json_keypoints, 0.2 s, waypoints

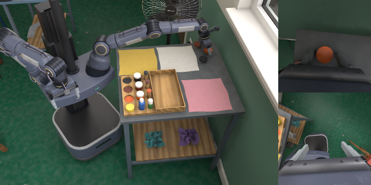R 396 -203 217, 0 0 -100, 0 -100 0, 110. L 418 809 28, 18 31 -93, 86 -51 0, 72. Base. Camera 1276 -413 1238, -52 39 -76, 60 80 -1
{"right": {"points": [396.0, -203.1, 336.5, 395.8, -138.2, 216.5, 395.8, -268.2, 216.6]}, "left": {"points": [396.1, 772.0, 140.0, 457.3, 785.4, 27.8, 378.5, 832.3, 27.9]}, "base": [0.0, 0.0, 0.000]}

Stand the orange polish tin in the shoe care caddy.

{"right": {"points": [395.9, -203.3, 336.5, 395.8, -138.3, 216.5, 395.8, -268.3, 216.5]}, "left": {"points": [396.5, 771.4, 140.0, 455.5, 786.1, 27.8, 381.0, 830.5, 28.0]}}
